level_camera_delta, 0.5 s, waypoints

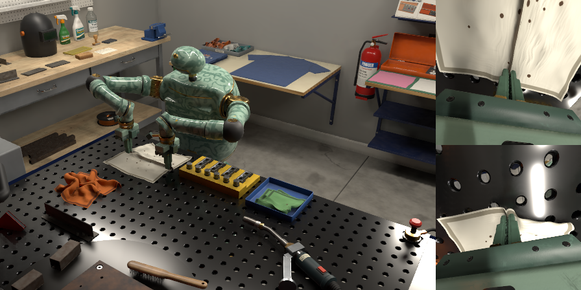R -405 1012 1860, 0 100 -1, 56 1 83, 2. L -207 1013 1719, 0 100 0, 56 1 83, 2. Base. Camera 1026, 0 47 88, 100 -1 0

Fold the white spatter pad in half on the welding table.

R499464502500500500498 L503465503501500501498 B500500500
